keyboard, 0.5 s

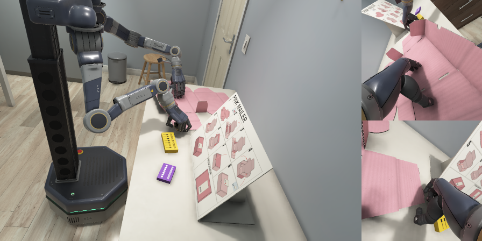R 80 657 874, -2 100 1, 95 2 -31, 30, tips 16 17 107, 16 80 109, 6 43 74, -10 40 66, -22 39 60. L 55 645 1237, 2 100 -2, -25 3 97, 96, tips 16 9 122, 21 -106 124, 4 -106 125, -13 -107 122, -28 -104 102. Base. Camera 660, 8 56 82, 99 -15 0

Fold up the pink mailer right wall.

R> d2 f8 s8 x2 index 0 -1 0 L> x1 middle 1 0 0
